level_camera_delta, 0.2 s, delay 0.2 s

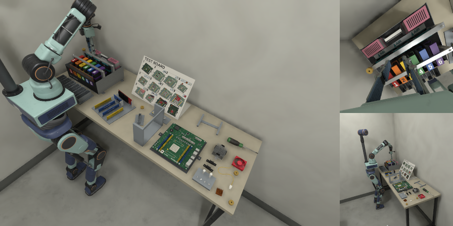R -499 791 1311, 0 100 0, 63 0 -78, 42. Base. Camera 1009, 8 73 68, 99 -11 0

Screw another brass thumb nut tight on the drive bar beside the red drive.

R586503425500425499500 B500500500
